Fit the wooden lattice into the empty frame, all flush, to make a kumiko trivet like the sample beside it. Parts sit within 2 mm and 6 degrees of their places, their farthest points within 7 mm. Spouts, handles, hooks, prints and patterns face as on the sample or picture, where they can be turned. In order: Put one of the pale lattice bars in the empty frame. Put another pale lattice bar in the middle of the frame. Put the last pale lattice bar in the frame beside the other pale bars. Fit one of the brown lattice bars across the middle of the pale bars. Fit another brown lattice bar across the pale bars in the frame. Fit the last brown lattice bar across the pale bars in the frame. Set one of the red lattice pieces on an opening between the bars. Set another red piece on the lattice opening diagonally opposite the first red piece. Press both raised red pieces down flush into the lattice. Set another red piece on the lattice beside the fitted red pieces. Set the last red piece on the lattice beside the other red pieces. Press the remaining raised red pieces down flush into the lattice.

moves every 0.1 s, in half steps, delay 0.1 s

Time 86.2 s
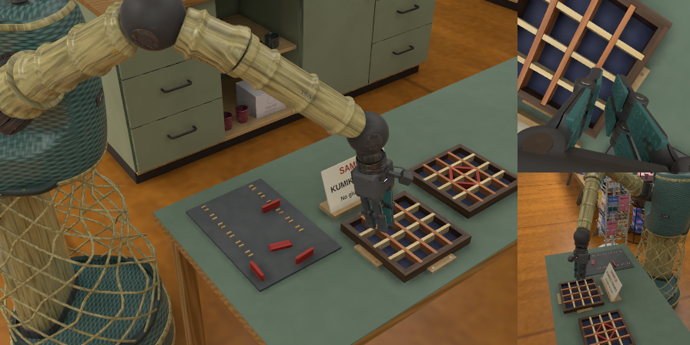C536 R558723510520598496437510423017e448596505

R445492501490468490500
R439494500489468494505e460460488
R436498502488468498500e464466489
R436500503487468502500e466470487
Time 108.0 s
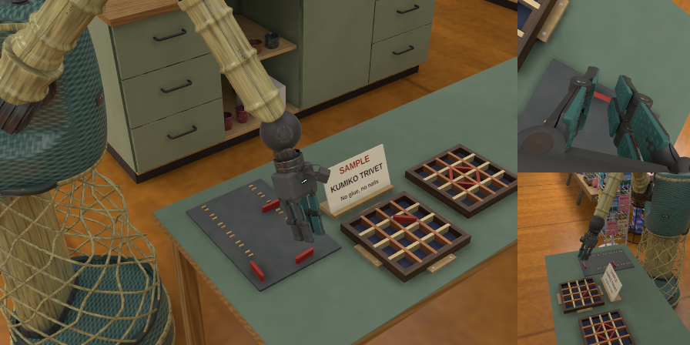C536 R516721498522593469431492428023e439570547

R419518465526520513500e455488371
R428522471528518514500e453500366
R438522475527518516500e457510371
R447524481525518515500e464520385
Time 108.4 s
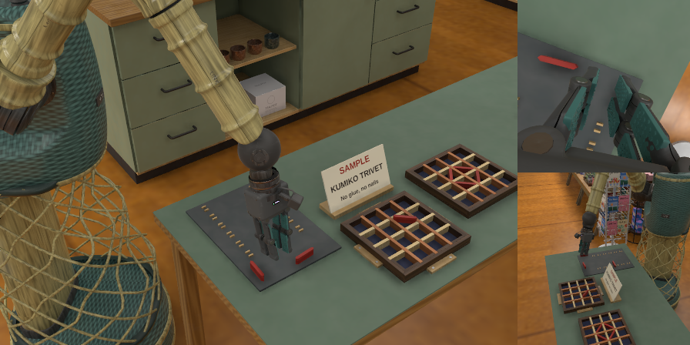C536 R499725491510598485421498438023e429567522

R458522483522518513500e472522405
R473518491516512509500
R485512495509508506500
hold
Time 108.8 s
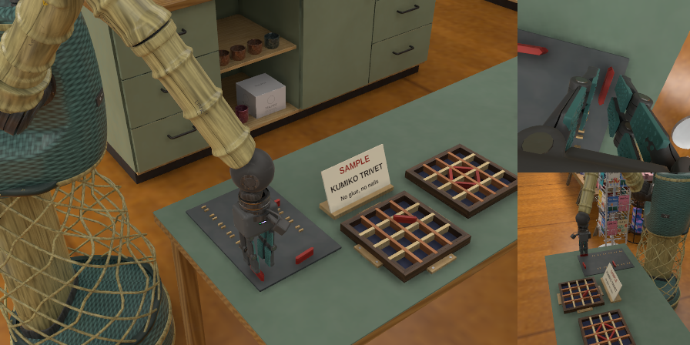C536 R491729488501600499415500447023e423571501

R498500502
hold
hold
R500510500
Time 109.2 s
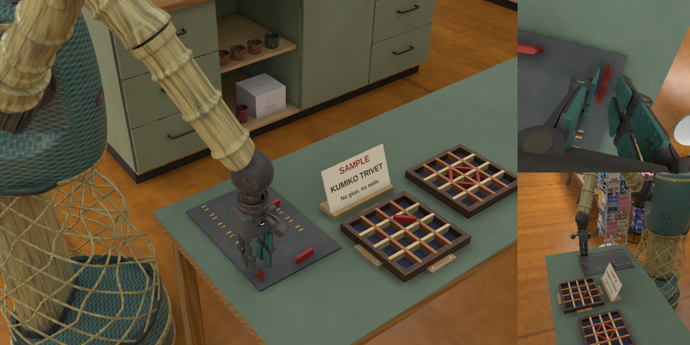C536 R490729488500600500414500448023e423572500

R498520502
R498526502
R500526502
R500518502
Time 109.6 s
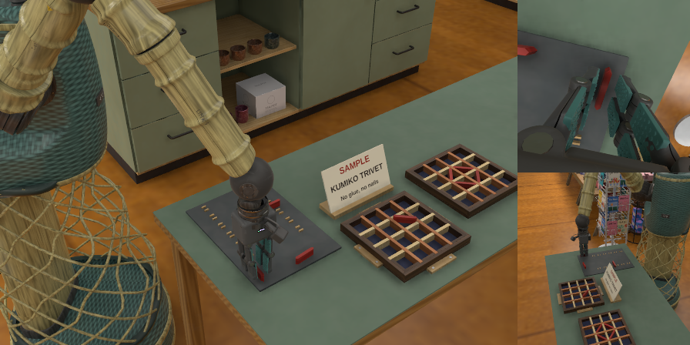C536 R490734488500600500414500448023e425574500

hold
R500500500
R500500500500500498477
hold
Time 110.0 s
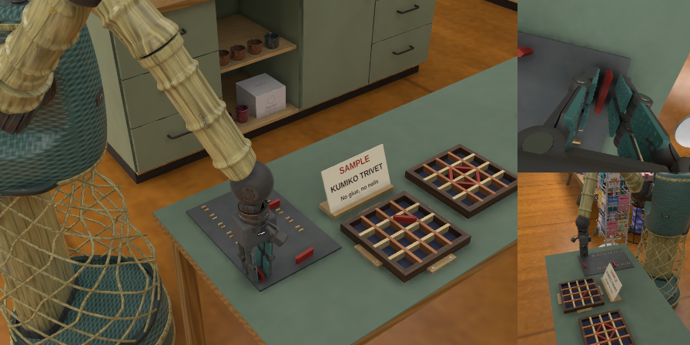C536 R490736488500600500415500448023e427575500

hold
hold
hold
hold
R500484502
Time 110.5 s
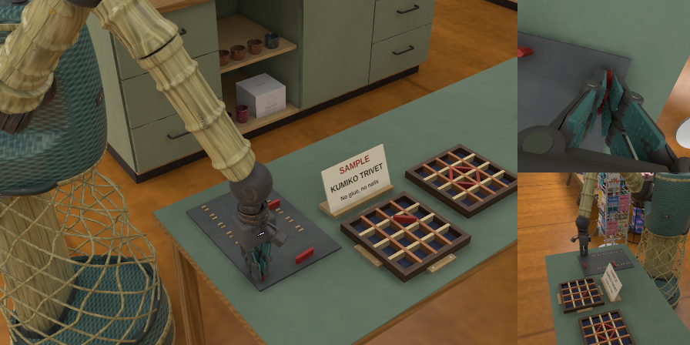C536 R490736488501600500415500448007e426575499

R504466503500498500500
R519456506500490500500
R540458512500482500500
R568468518500476498500
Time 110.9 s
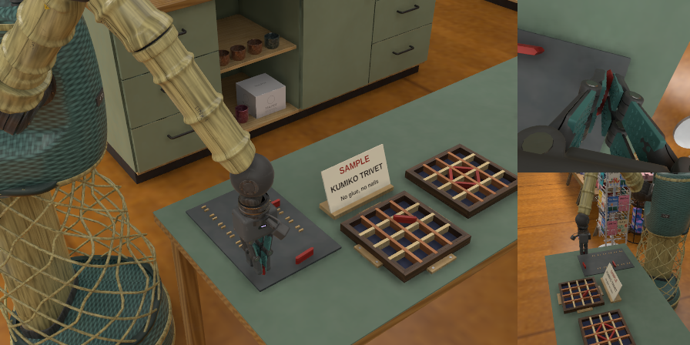C536 R492730488501600500416501445007e423573500

R589478522498470498500e521522496
R601484524497470495500e535532499
R605486527499472496500
R607490528499474496500
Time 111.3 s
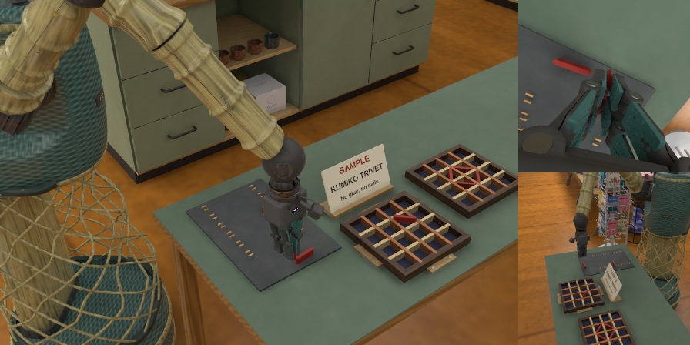C536 R509725493502600499429501430007e428577500

R607496528499476494500
R607498528497476493500
R607498528497476493500
R606502529497474495500e553556511
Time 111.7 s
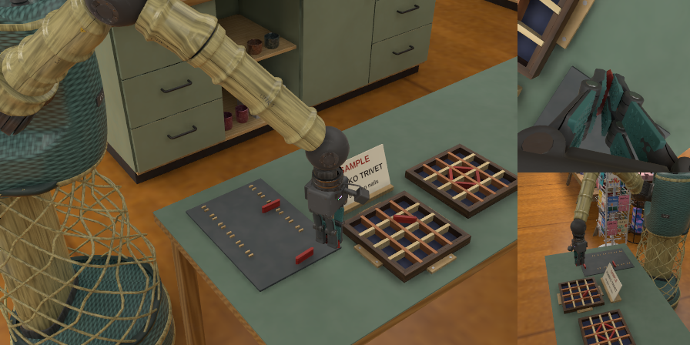C536 R533723498505600499444502417007e439586502

R606506529497474495500e555562511
R607510526497474493500e556566517
R605514527497472493500e555572519
R593518525497472495500
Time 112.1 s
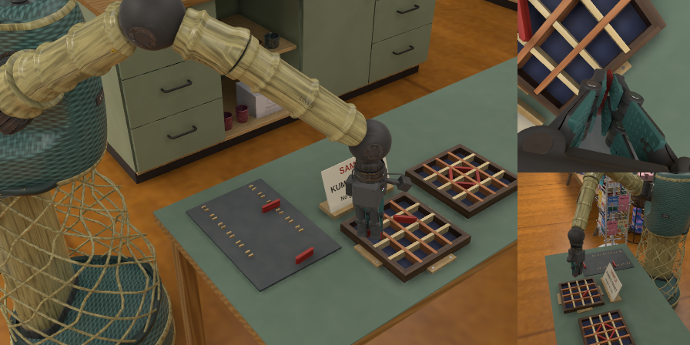C536 R556724504507600499461502408007e451600505

R579522522495472495500
R554518515497478495500
R531512508498486498500
R514504503
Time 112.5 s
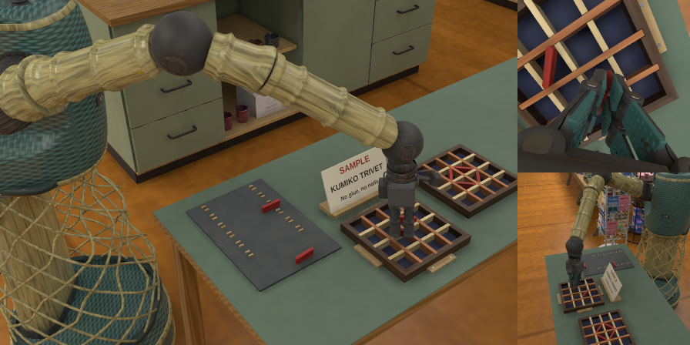C536 R573729509510600498480500402007e461614509

hold
hold
R498500502
hold
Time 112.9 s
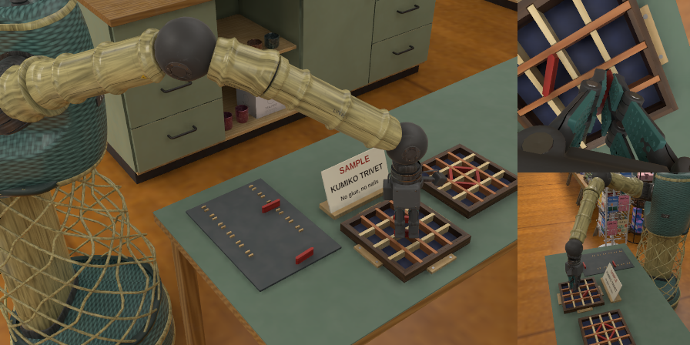C536 R575730509510599498482500402007e462616509

R500504502
R500508502
R500510502498500500500
R498508502
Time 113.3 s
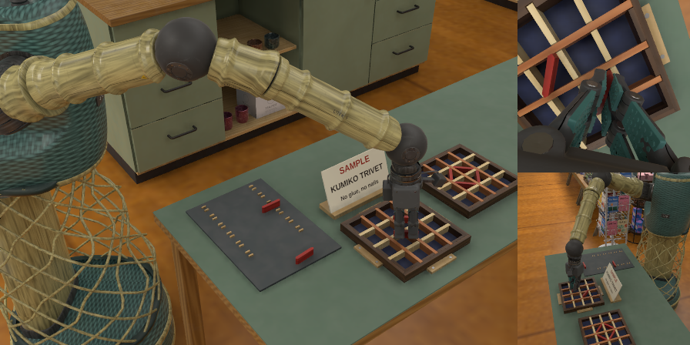C536 R575731509510599498482500402007e462616510

R495504503
R495502503502500502500
R498502502502500509500
R500506500503500517500
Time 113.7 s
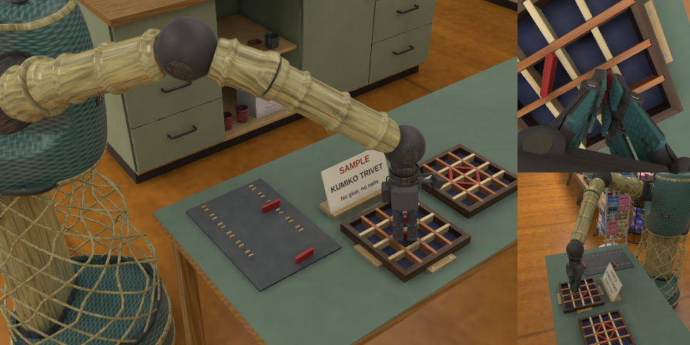C536 R574732509510599498482500402007e462616510

R502508500503500515500
R502508502500500508500
R500508500
R500512500
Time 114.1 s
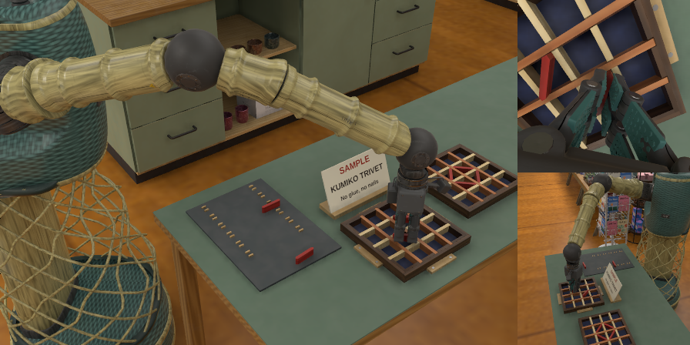C536 R575733509501600500482500402007e465623511

R500512500
hold
hold
R500508500
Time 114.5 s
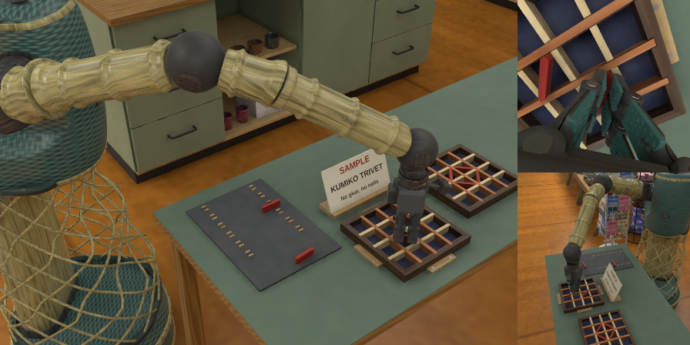C536 R575733509500600499482500402007e466624512

R500504500
R500502500
R500500500500500500510
R500500500500500500509
R500500502
hold
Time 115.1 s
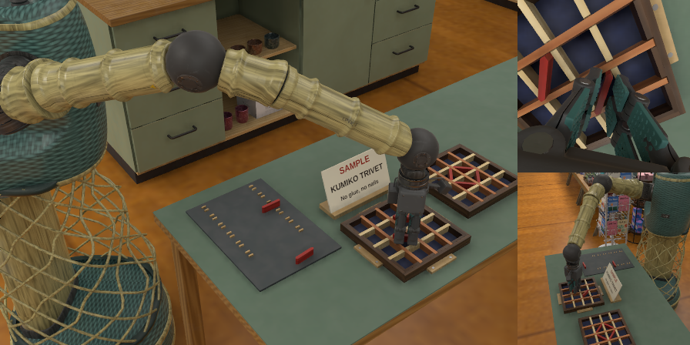C536 R575733509500600500482500402017e466623512

R500498502500500500511
R500486500
R500472502500500500540
R500472510500500500531
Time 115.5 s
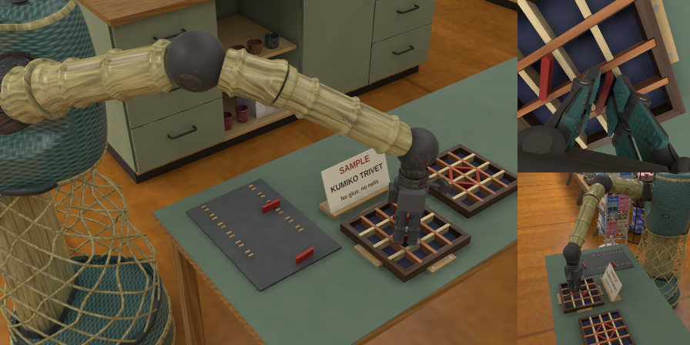C536 R575732509500600500482500402027e465623512

R502482521
R505494534
R507500538
R504506531
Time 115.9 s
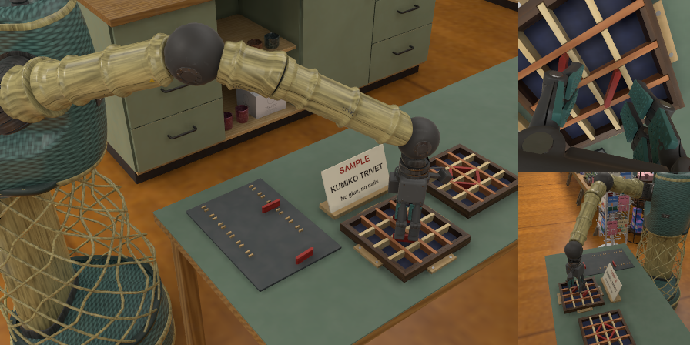C536 R576729514500600500482500402058e466620515

R502510519
R501518506
R502526500e504518493
R498532500
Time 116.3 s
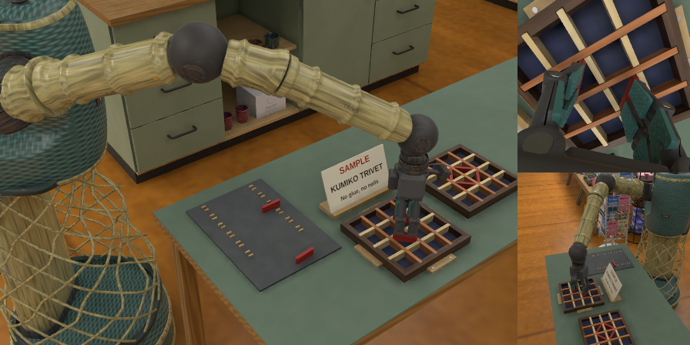C536 R576731518500600500482500402059e467621517

R498538498
R498540498
R498536498
R498534498
